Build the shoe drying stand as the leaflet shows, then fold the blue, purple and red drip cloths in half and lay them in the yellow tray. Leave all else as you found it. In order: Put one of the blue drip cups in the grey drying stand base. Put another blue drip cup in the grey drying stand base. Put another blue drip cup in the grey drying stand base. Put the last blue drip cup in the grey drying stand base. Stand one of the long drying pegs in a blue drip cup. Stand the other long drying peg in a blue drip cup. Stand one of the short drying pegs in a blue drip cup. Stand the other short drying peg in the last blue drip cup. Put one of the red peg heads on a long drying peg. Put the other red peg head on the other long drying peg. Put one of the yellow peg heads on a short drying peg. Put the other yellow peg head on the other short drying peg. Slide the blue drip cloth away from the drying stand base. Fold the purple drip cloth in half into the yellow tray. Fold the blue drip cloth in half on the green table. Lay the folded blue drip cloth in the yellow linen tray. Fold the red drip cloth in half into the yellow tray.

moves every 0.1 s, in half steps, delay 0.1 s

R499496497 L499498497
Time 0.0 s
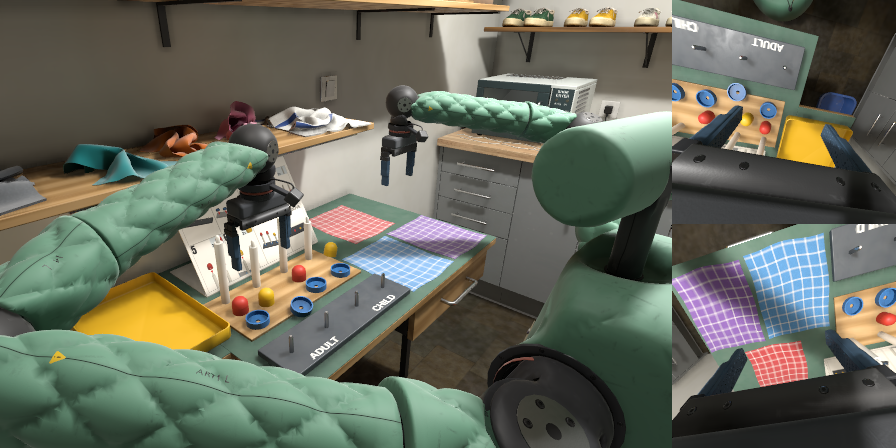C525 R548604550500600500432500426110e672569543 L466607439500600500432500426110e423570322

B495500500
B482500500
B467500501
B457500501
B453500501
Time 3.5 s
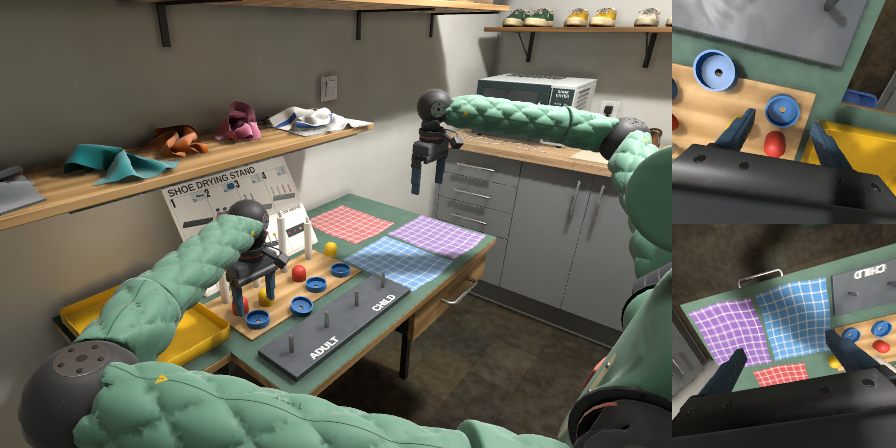C525 R566604532500600500433500426110e691569526 L456650459500600499433500426077e439590334

hold
L499498497
hold
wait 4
L500494496
hold
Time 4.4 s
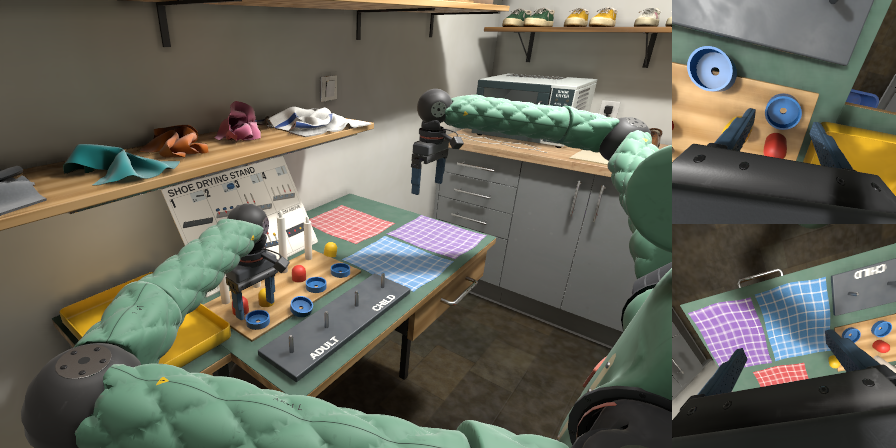C525 R566604532500600500433500426110e691569526 L456653460500600499433500426077e439592334

L502496497
hold
hold
L501508498
L501520498e501508510
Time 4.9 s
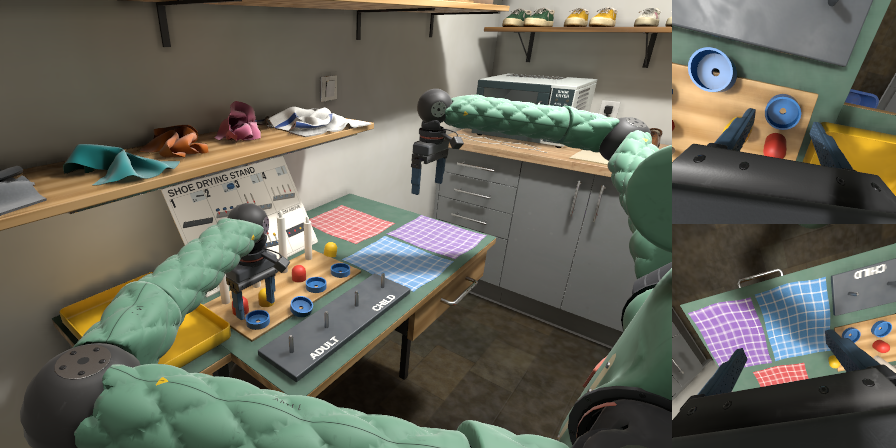C525 R566604532500600500433500426110e691569526 L456653460500600499433500426077e439591334

L501526498e501512514
L501522498
L501522498
L502524497
L501514498
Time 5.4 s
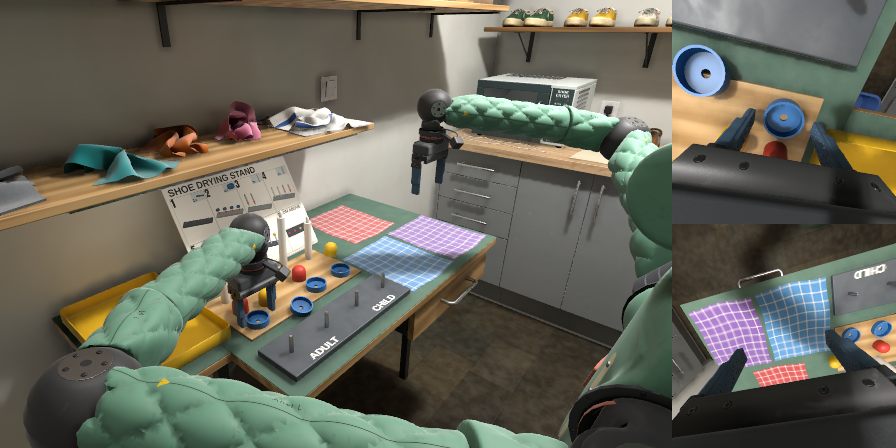C525 R566604532500600500433500426110e691569526 L456659460500600499433500426077e439594335

hold
hold
hold
L499496497502500501495
hold
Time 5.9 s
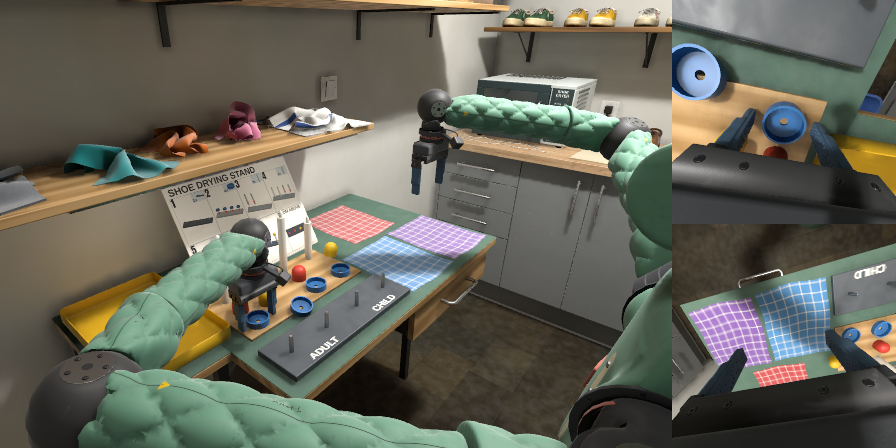C525 R566604532500600500433500426110e691569526 L456661460500600500433500426077e439595335

hold
L502498497
L502498497500500500495
hold
L501496498501500498495
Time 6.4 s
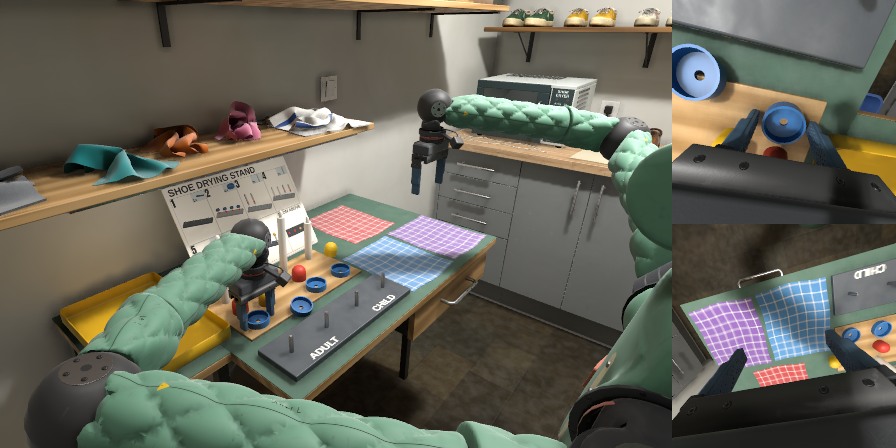C525 R566604532500600500433500426110e691569526 L456662460500600500433500426067e439595335

hold
L499498497500500500495
hold
L499498497500500500495
L501496498
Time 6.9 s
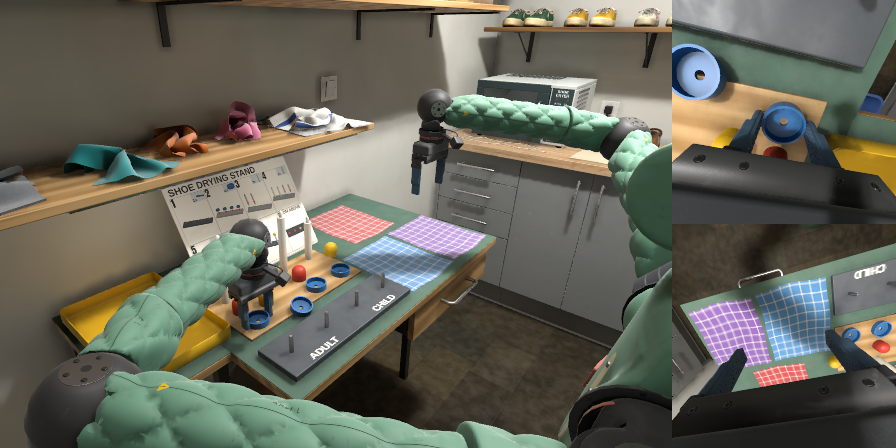C525 R566604532500600500433500426110e691569526 L456662460500600500433500426056e439595334

hold
hold
L499498497500500500495
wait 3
L502488497
L505478496
L508464491
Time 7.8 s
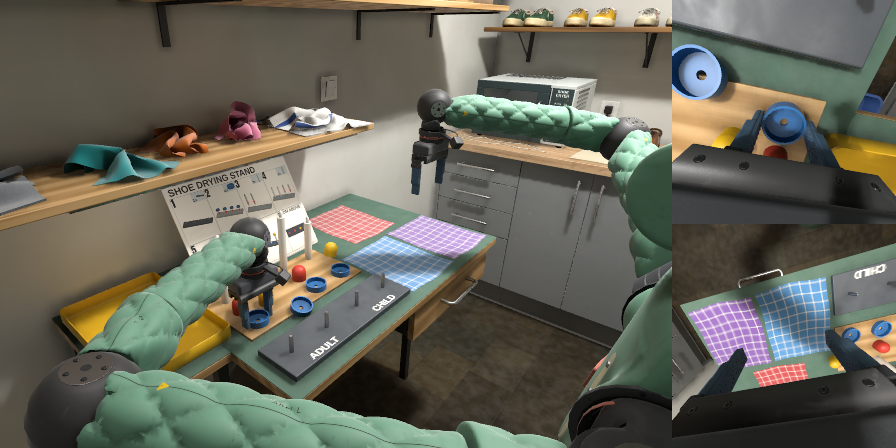C525 R566604532500600500433500426110e691569526 L456660460500600500433500426056e439595335

L512456484
L522450471
L530452457
L536458451e498484471
L539470449e498488471
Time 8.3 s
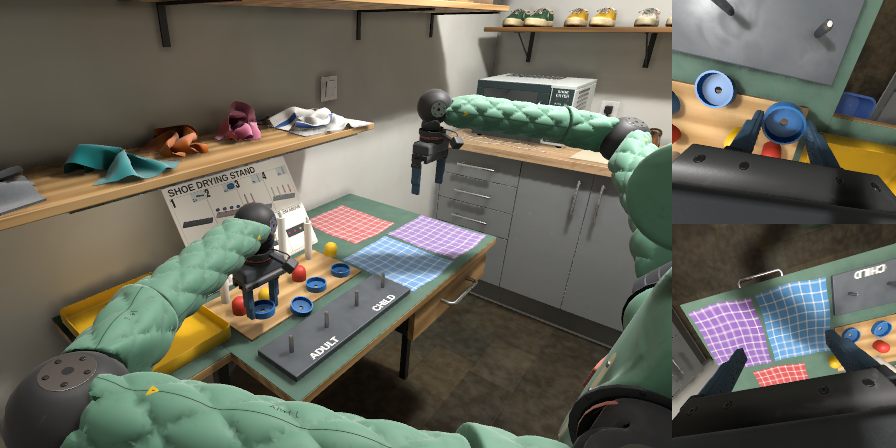C525 R566604532500600500433500426110e691569526 L462649453500600500433500426056e438590329

L542480444e498496468
L545490443e498500468
L540496447e498500471
L538498451
L533500456500500500500
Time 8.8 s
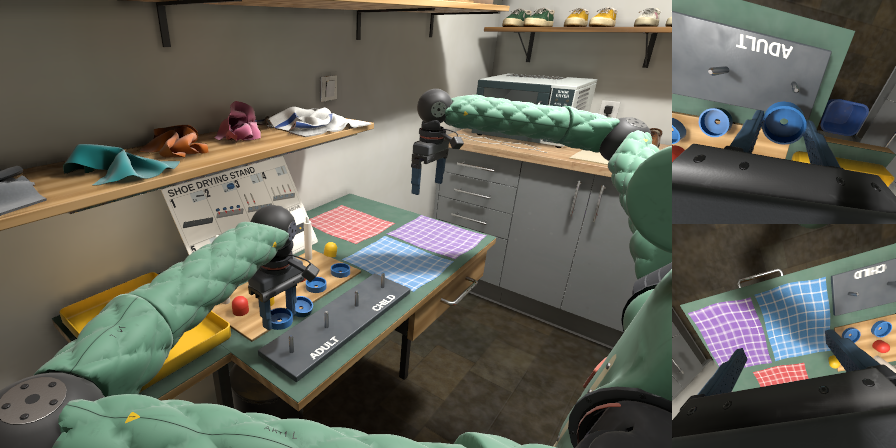C525 R566604532500600500433500426110e691569526 L473646438500600500433500426056e438587318

L527504465
L520504474
L512502484
L508500491
hold
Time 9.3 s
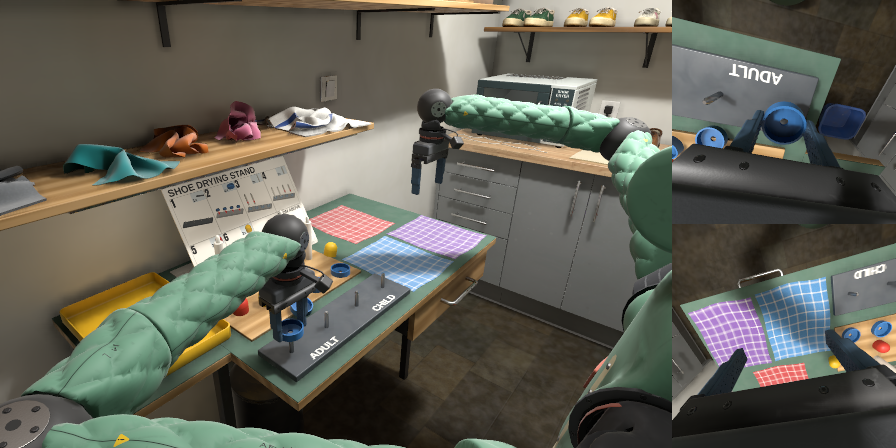C525 R566604532500600500433500426110e691569526 L479647432500600500433500426056e438588312

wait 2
L499500497
L499504497
L499508497
L499512497
L501516498
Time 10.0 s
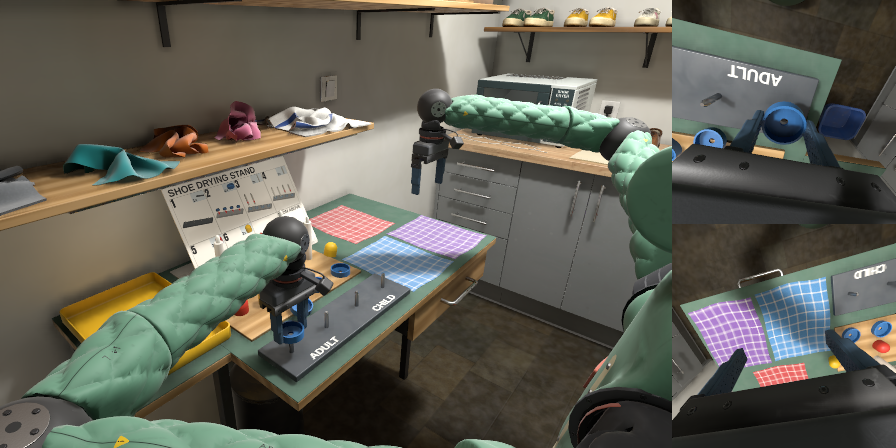C525 R566604532500600500433500426110e691569526 L479648431500600500433500426056e438588312

L501520498
L499524497
L499526497
L499524497e499508509
L501520498e498510508
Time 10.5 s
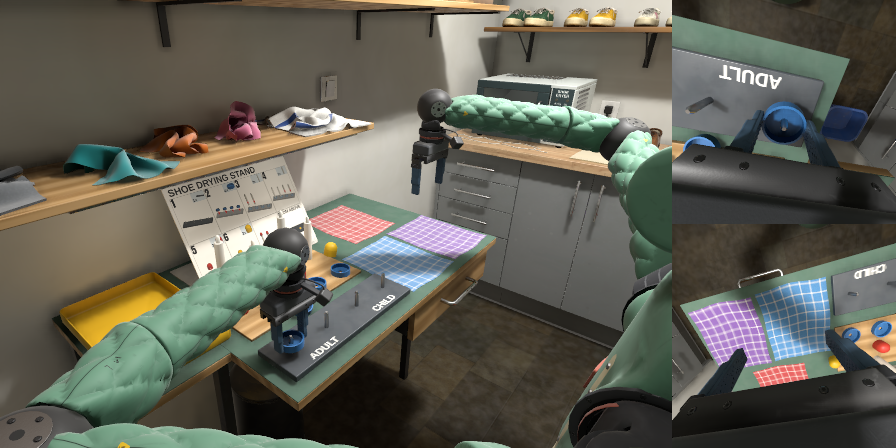C525 R566604532500600500433500426110e691569526 L479655432500600500433500426056e437592313

L501512498e498514508
L501508498e499508509
L499506497
L499502497
hold
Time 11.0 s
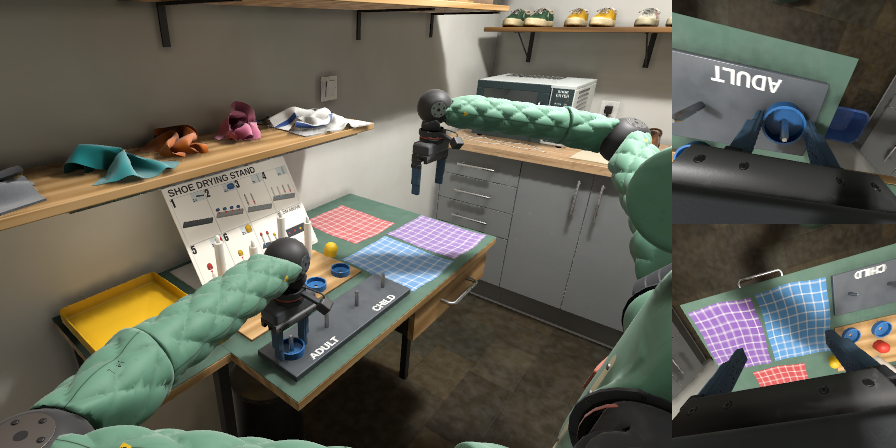C525 R566604532500600500433500426110e691569526 L479659432500600500433500426056e437593313

hold
L501500498500500500519
hold
hold
hold
hold
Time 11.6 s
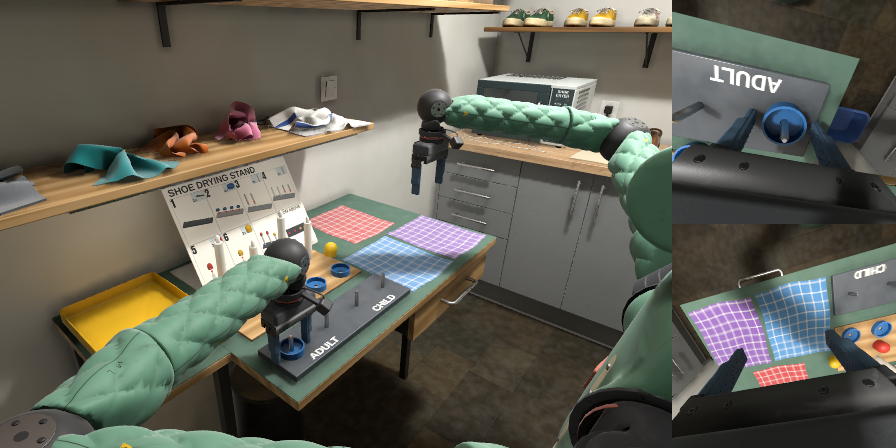C525 R566604532500600500433500426110e691569526 L479659432500600500433500426075e437593313

hold
L499490497
L499480497
L499466497
L499456502
L497454517
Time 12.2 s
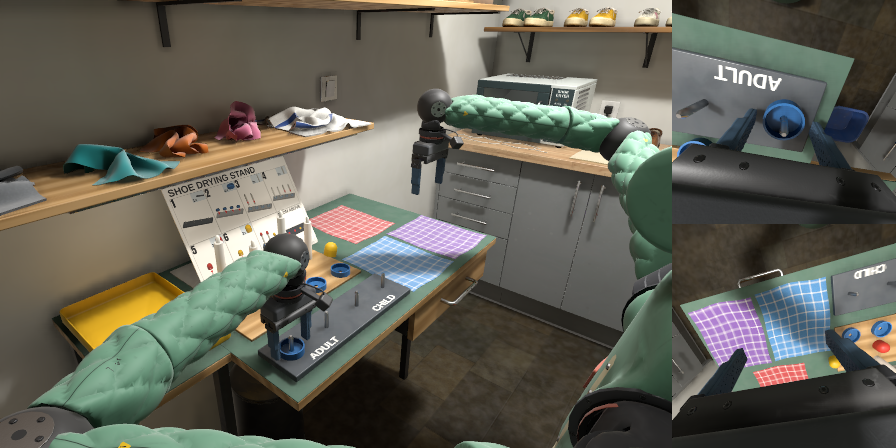C525 R566604532500600500433500426110e691569526 L479656432500600500433500426075e437591313

L494458534
L492466549502500501500
L493474559504500505500
L501490566509500512500e506488564
L510502571515500518500e508488565
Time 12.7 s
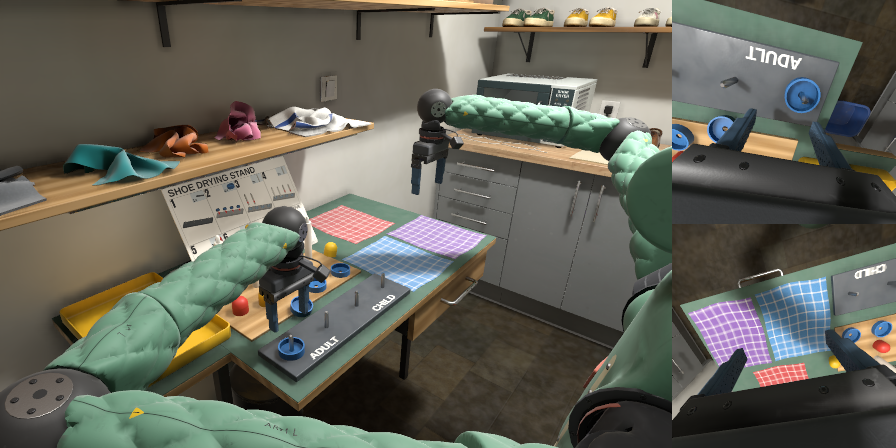C525 R566604532500600500433500426110e691569526 L477647441499600501433500426075e438587322

L512504570518500520500
L512506570518500520500
L512508570517500519500
L512512563516500516500
L512518547
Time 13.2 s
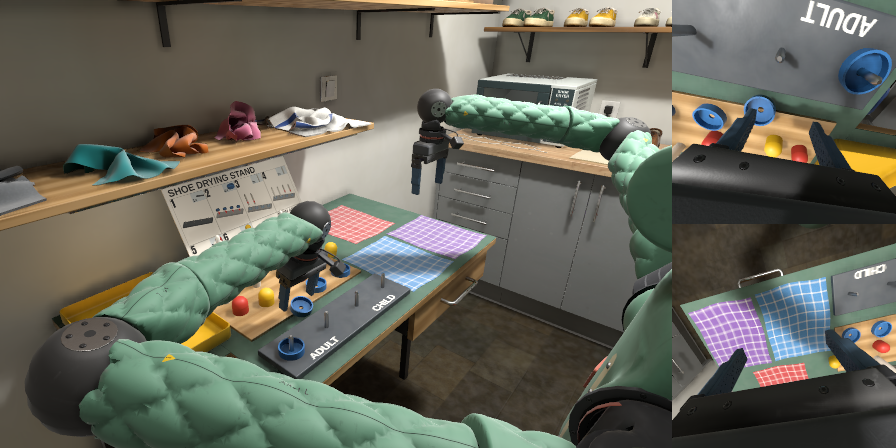C525 R566604532500600500433500426110e691569526 L480648463481597515433499426075e441585338

L511526532
L509524519502502501500
L504514509
L503502502
hold
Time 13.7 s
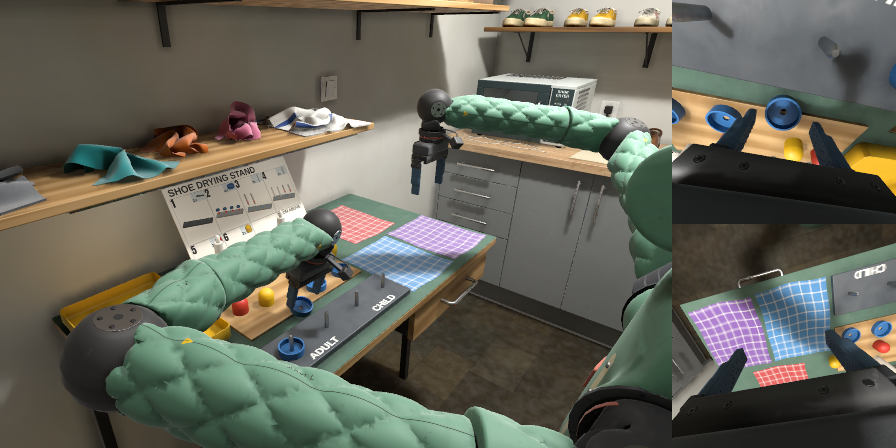C525 R566604532500600500433500426110e690569526 L483654472478596519432499426075e442587347

L501498498
hold
L499498497
hold
L499502497
L497510501
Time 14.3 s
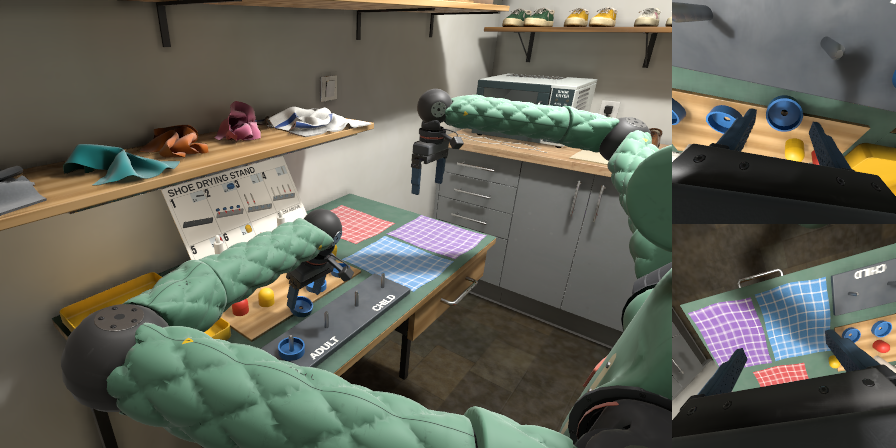C525 R566604532500600500433500426110e691569526 L483654472478596519432499426075e442588347

L495516501
L495520501
L495520501
L495520501
L497512501
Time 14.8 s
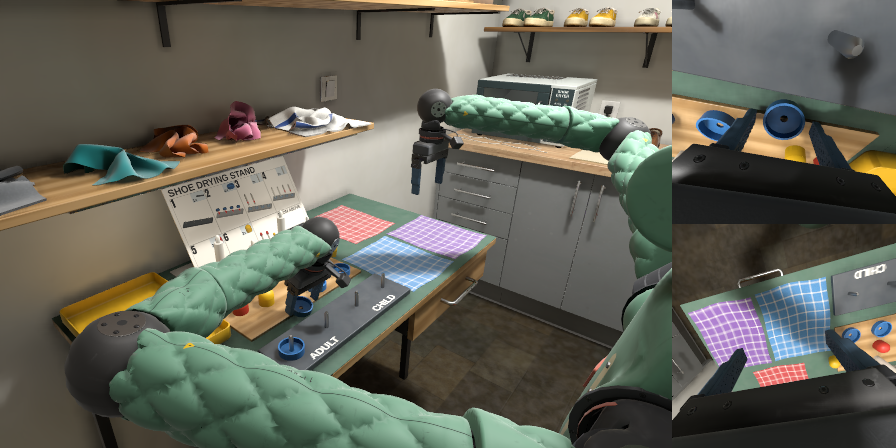C525 R566604532500600500433500426110e691569526 L481660473478596519432499426075e442590348

L499504497
hold
hold
L501496498
hold
hold
L501496498
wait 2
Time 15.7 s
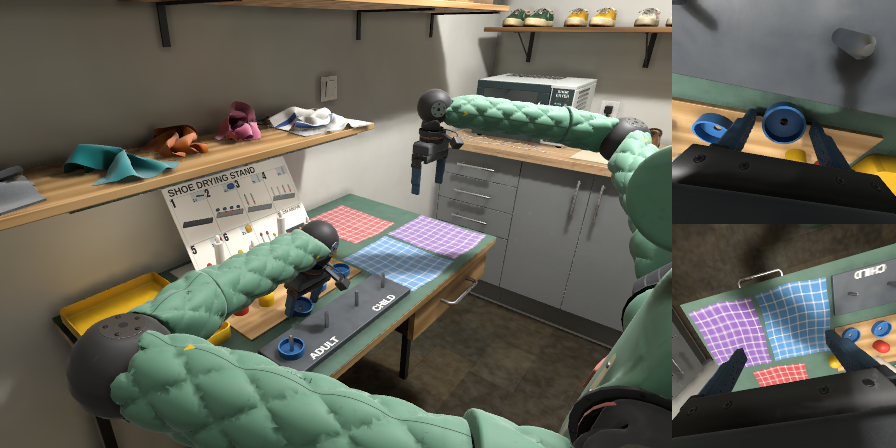C525 R566604532500600500433500426110e691569526 L481661473478596519432499426075e442592348

hold
L499498497500500500495
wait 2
L501496498500500500495
hold
L501496498500500500495
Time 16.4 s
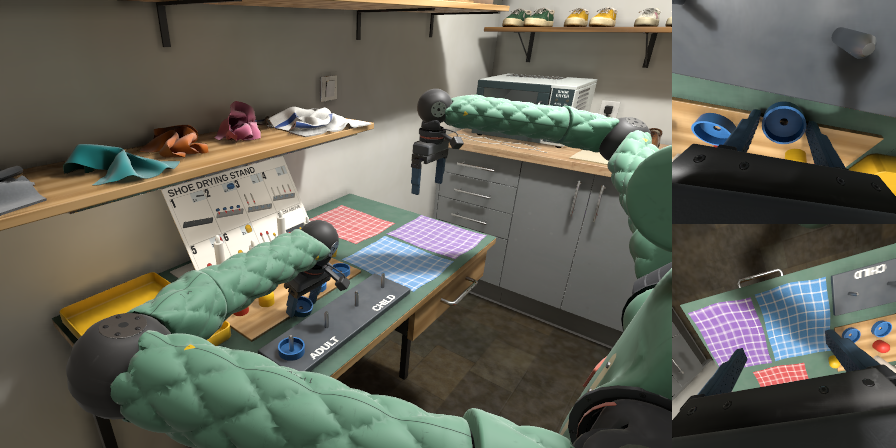C525 R566604532500600500433500426110e691569526 L481661473478596519432499426065e442592348

hold
L499498497502500501495
hold
L499496497500500500495
hold
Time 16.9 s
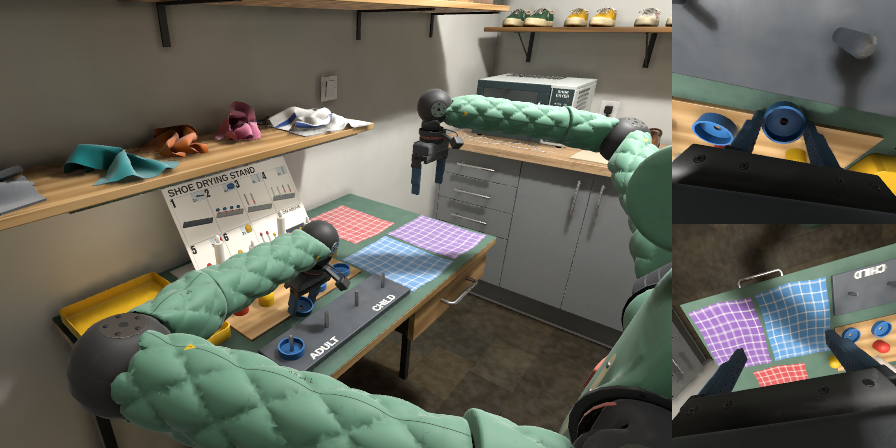C525 R566604532500600500433500426110e691569526 L481661473477595520432499426056e442592348

L501498498
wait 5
L500498496
hold
hold
hold
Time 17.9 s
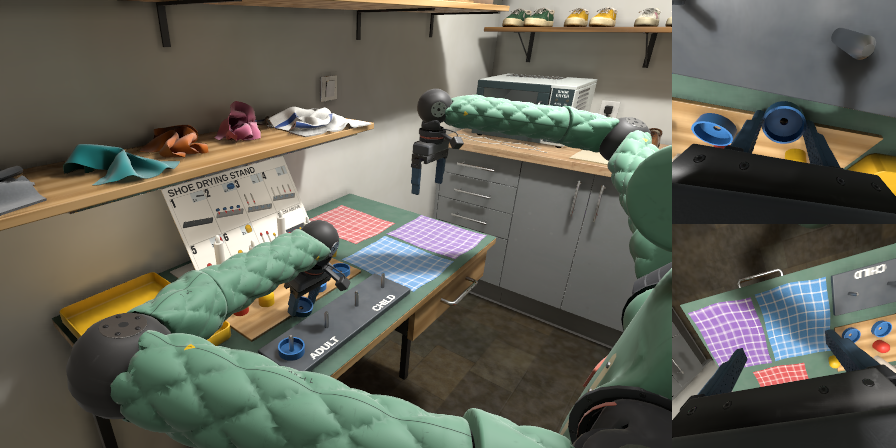C525 R566604532500600500433500426110e691569526 L481661473477595519432499426056e442592348

L501488498
L502478497e503490506
L506466494
L509456489498500496500
L514450480491500488500
L519450472485500482500
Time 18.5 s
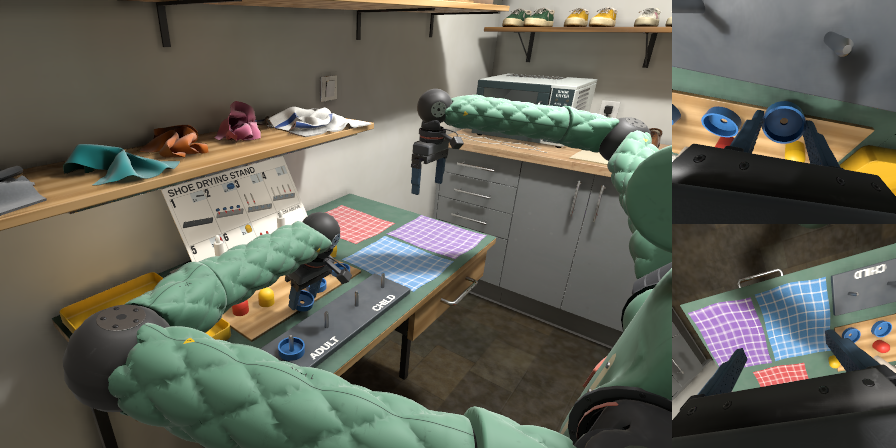C525 R566604532500600500433500426110e691569526 L482655472478596519432499427056e442588347

L526458464483500478500
L533466456483500478500
L539480449483500481500
L542490444486500485500
L537500450491500492500e495504488
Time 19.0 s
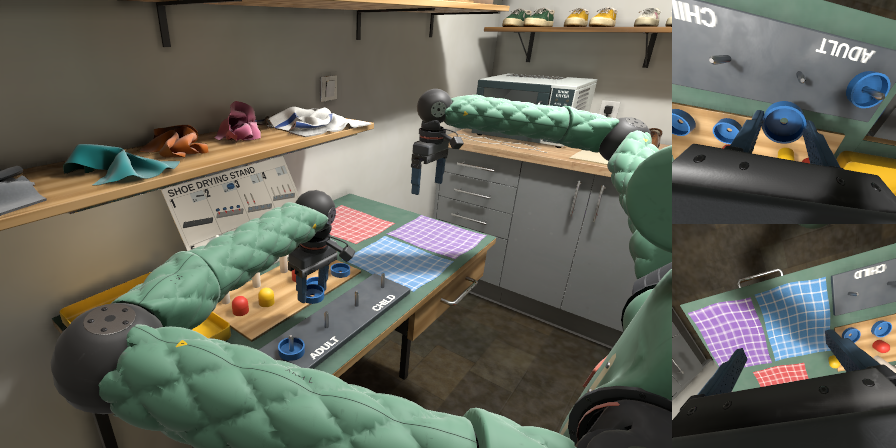C525 R566604532500600500433500426110e691569526 L490645462496600504432500427056e442586344

L529506459
L522506471
L514504480
L506500490
hold
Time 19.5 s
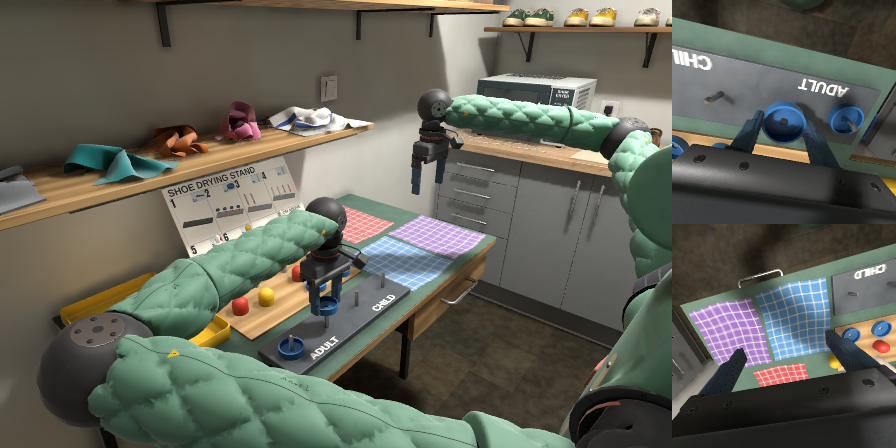C525 R566604532500600500433500426110e691569526 L497647453500600500432500427056e441586340

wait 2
L500500496
L500506496
L499512497
L501516498
L501524498
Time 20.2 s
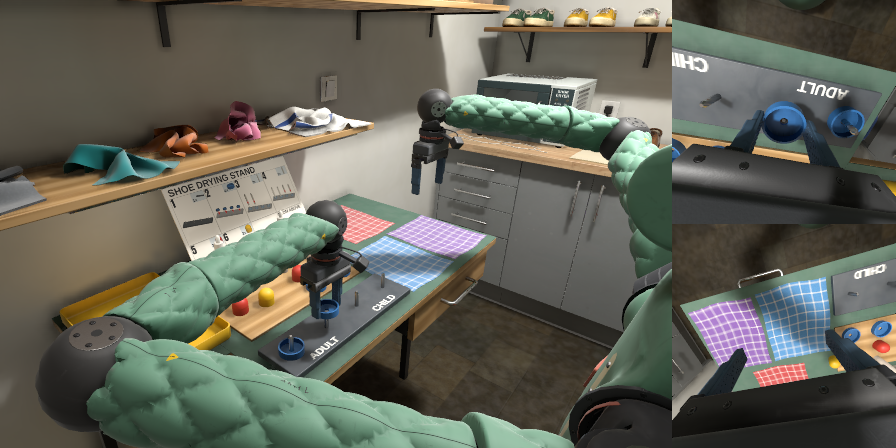C525 R566604532500600500433500426110e691569526 L497649452500600500432500427056e441587339

L499528497
L499530497
L499530497
L502522497
L501510498
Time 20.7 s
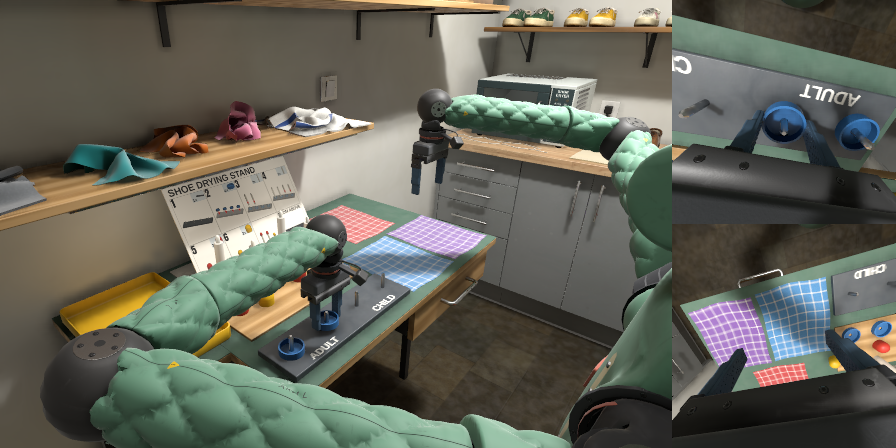C525 R566604532500600500433500426110e691569526 L497657452500600500432500427056e440591340

L501506498e500504504
hold
L499502497
L499502497
hold
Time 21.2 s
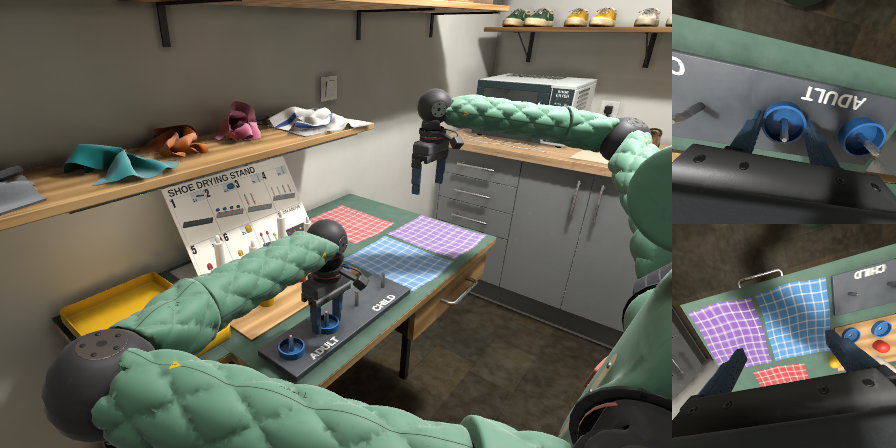C525 R566604532500600500433500426110e691569526 L497659452499600500432499427056e440591340

hold
L499502497501500498517
hold
hold
hold
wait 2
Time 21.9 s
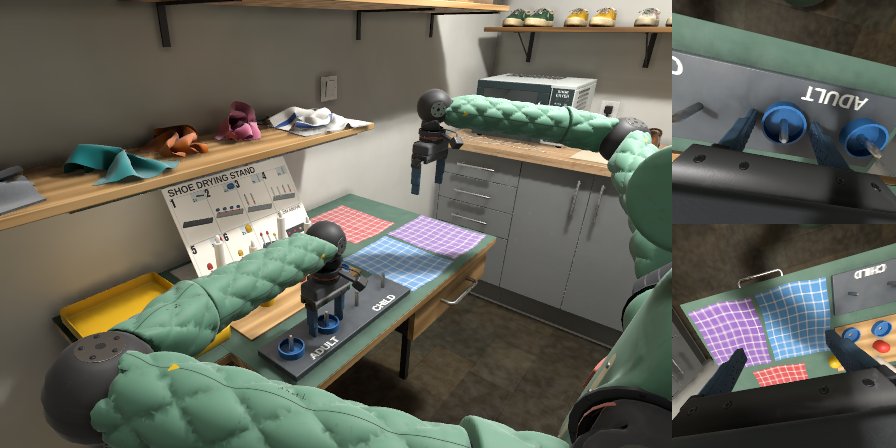C525 R566604532500600500433500426110e690569526 L497660452500600500432500427073e440592340

hold
R495500492 L501490498
R488504488500500500497 L501482498
R478510482 L498466499
R468518476500500500493 L497454498
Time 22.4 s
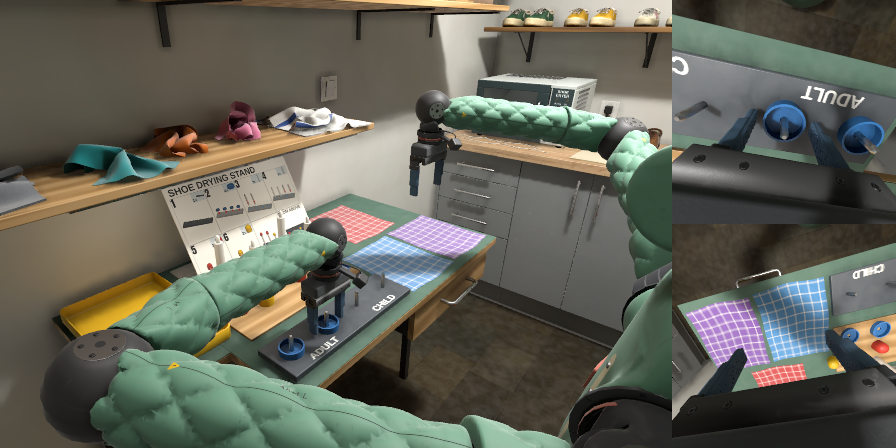C525 R564605531500600500433500426109e689569526 L497657452500600500432500427073e440591340

R455526469 L492448498502500504500
R450528466500500500496e443490510 L482452499506500506497
R445530463e438490510 L461456500512500512500
R444532460502500501496e434492510 L442460501517500519500
R443534459e432494509 L431462499519500523500
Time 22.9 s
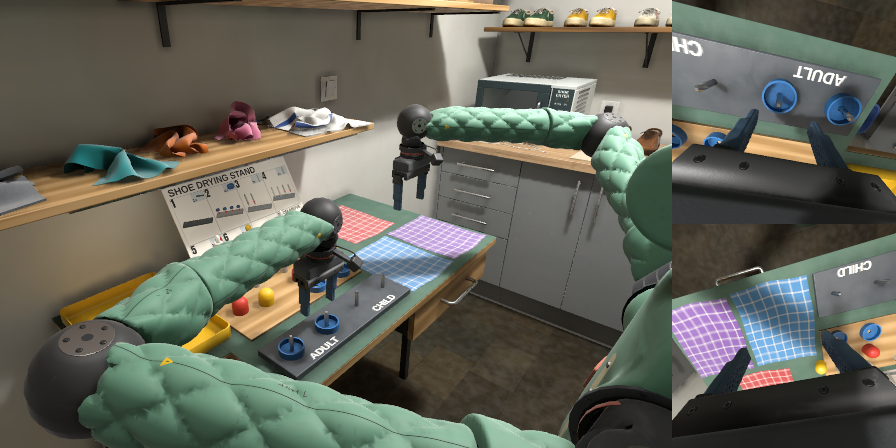C525 R551614523500600500433500426095e678566528 L491645453493600507432500427070e440585336

R443532462500500500496e430496508 L433462500520500521495
R445532463e430500508 L433464503522500522500
R443532462500500500496e429500507 L430466508521500524497
R445532463e430502505 L431470519520500521500
R443534462499500502497e426504503 L429474530518500520497
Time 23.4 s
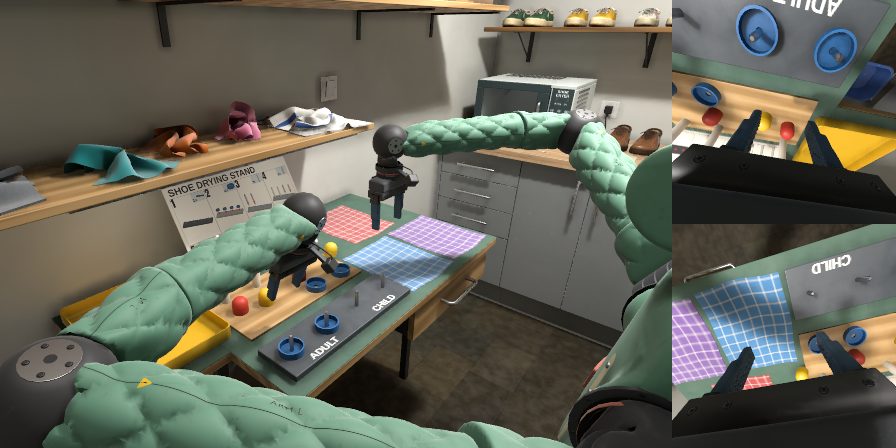C525 R535623513501600500433501426087e662565530 L472636455473593525432500427062e439581325

R442532464e427504501 L428478536518500520500
R441530466502500501497 L428476536520498521500
R439528469 L434478533518500520500
R437528472 L438480531517500519497e499508506
R435528476 L455484522512500514500e500502507
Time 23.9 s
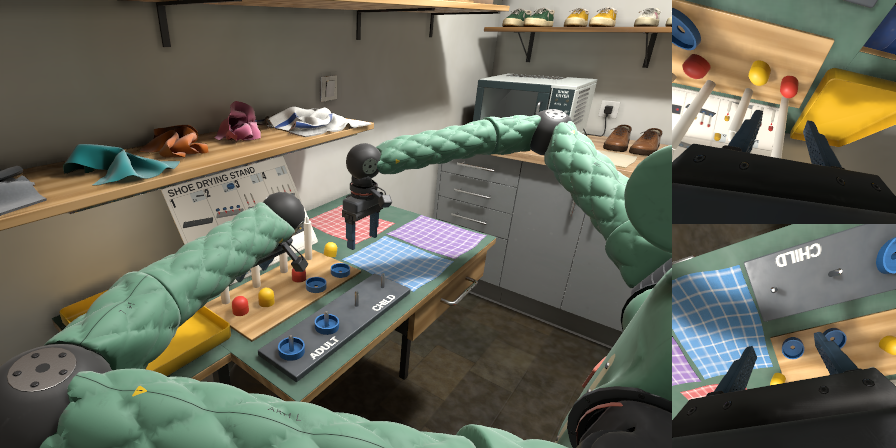C525 R519633504501600500432501426081e644564529 L452630465457581540432500427055e439581322

R436528474499500502495 L474488513508500507500e499508509
R438528475 L488492505505500503500e499510506
R437526477 Le499508509
R438528475
R440530479
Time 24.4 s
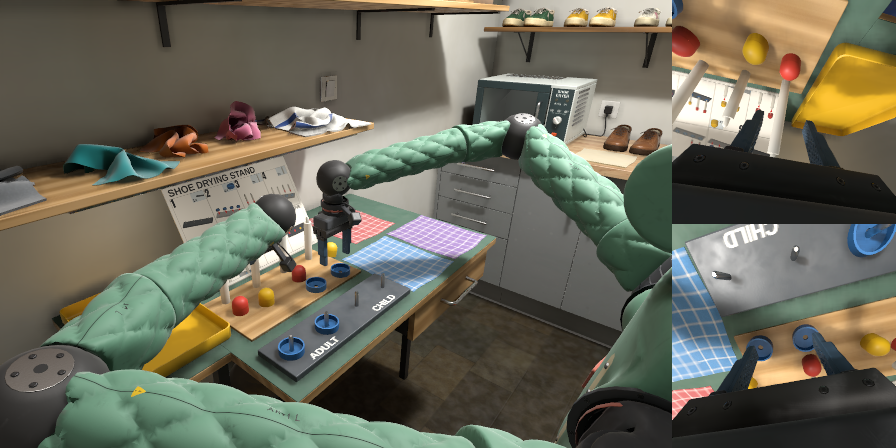C525 R502641499500600500432500426076e624567527 L446629467453577544432500426056e439581322

R457534491
R471538502500500500497e456524493
R481534505500500500497
R486526504502500501497
R491516504
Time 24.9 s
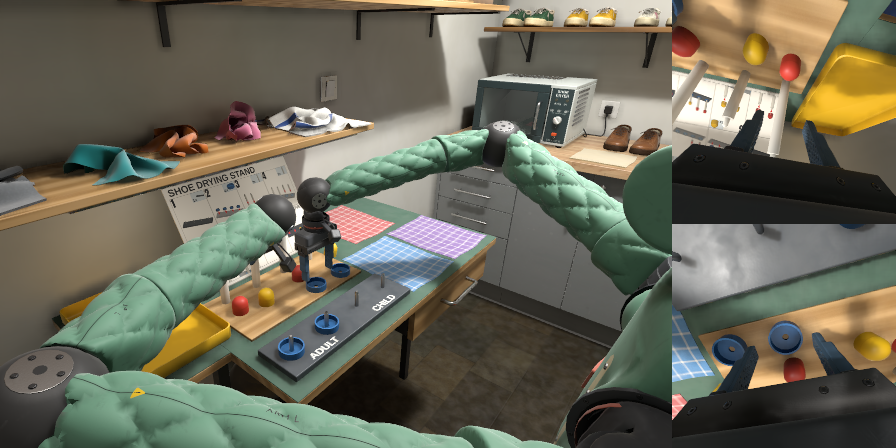C525 R490651497501600500432500426073e612571525 L446629467453577544432500426056e439581322

R495508501
hold
hold
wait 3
R505496499 L503496502
R505494499 L505496503
